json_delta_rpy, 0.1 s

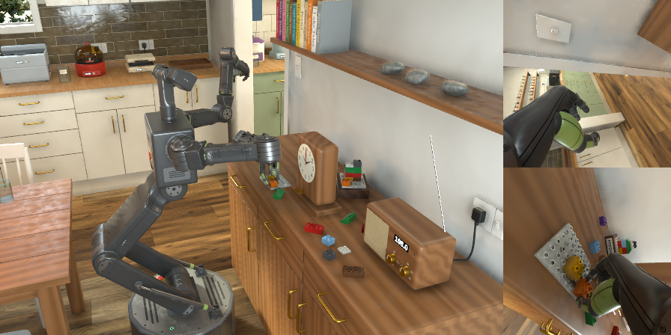R 416 -159 27, 2 -53 -85, 100 6 -1, 16, tips 15 25 125, 15 66 126, 7 45 63, -10 43 56, -22 42 51. L 481 541 304, -8 61 -79, -99 -12 1, 26, tips 15 -18 124, 15 -75 126, 7 -43 74, -10 -40 66, -22 -39 59. Base. Camera -191 -1800 888, 27 87 -41, 95 -31 -2

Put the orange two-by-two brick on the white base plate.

{"right": {"position": {"x": 0.5, "y": 0.3, "z": 1.2}, "grip": 0.18, "thumb": {"thumb_x": 0.0, "thumb_y": -3.7, "thumb_z": 0.5}, "index": {"index_x": 0.0, "index_y": 3.7, "index_z": 0.5}}}
